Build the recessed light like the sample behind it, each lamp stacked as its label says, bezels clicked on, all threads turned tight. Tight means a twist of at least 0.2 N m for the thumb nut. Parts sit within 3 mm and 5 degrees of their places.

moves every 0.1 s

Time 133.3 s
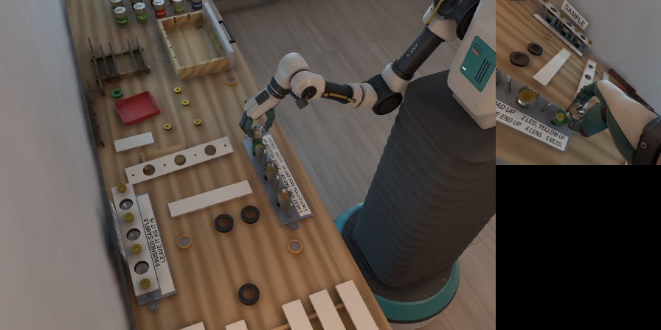C553 R510762481499600500406499465031t516524624i524571625m507570625r490543556l478542551e603745504

R505513498
R503511499
R502507500500501500500
hold
hold
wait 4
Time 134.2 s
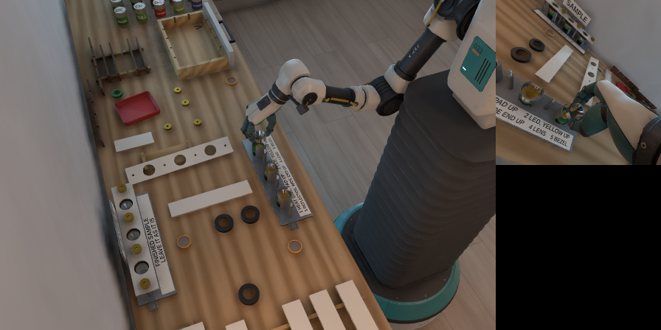C553 R511766481499600500406499466031t516524624i524571625m507570625r490543556l478542551e606746504

R501503498
R500508497
R501511497
R501510499
R501513500
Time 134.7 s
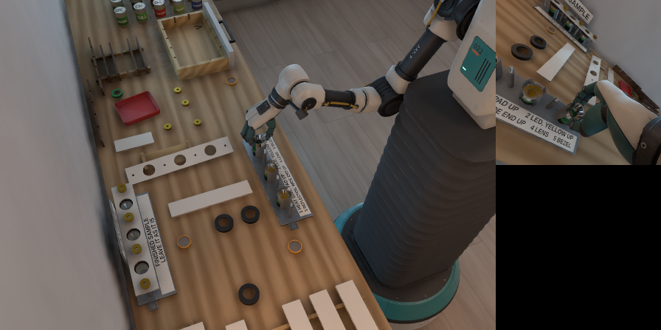C553 R511771481499600500406499466031t516523624i524570625m507570625r490543556l478542551e607747503

R501515500
R501514499
R501509499
R501504499
hold
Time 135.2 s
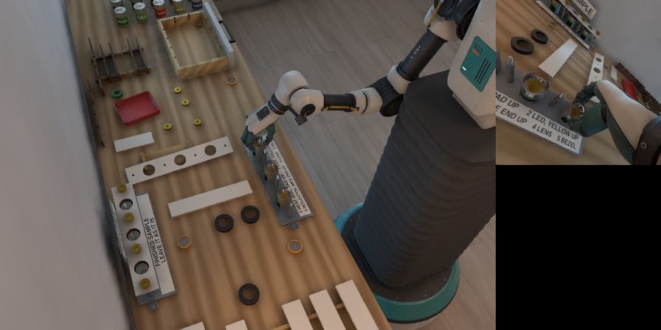C553 R511776481499600500406499466031t516523624i524571625m507570625r490543556l478542551e609748504

hold
Rt501520495i499490498m500492497
Rt500507498i499497499m500497499
Rt500499500i500501500m500501500
Rt500497500i500503500m500503500
Rt500495500i500505500m500505500
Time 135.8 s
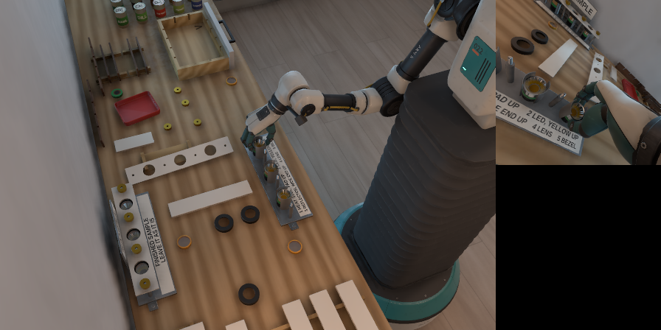C553 R511776481499600500406499466037t516521624i524573625m507572625r490543556l478542551e609748504

Rt500486500i500514500m500513500r500498503l500498504
Rt500488500i500510500m500511500r500498506l500499503
Rt500493500i500506500m500507500r500499504l501498506
Rr500500502
Rr500500502l500500503
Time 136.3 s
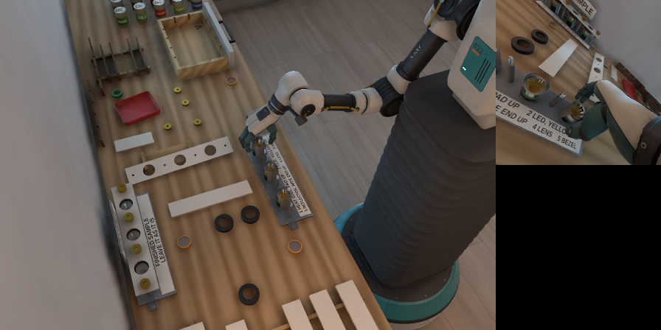C553 R511776481499600500406499466059t516509624i524584625m507584625r490541561l479539557e609748504

R501497499l500500502
R501490499r500500502l500500502
R501481500r500500502
R499468506r500500502
R496460514r500500502l501500501
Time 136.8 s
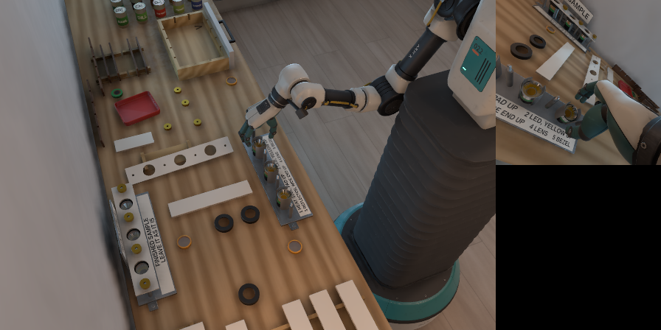C553 R510768482499600500406499466059t516510624i524584625m507584625r490541564l478539559e607747504

R492465530
R488476544r500499501
R486489553t499501500r500499501
R485495554
R486498555
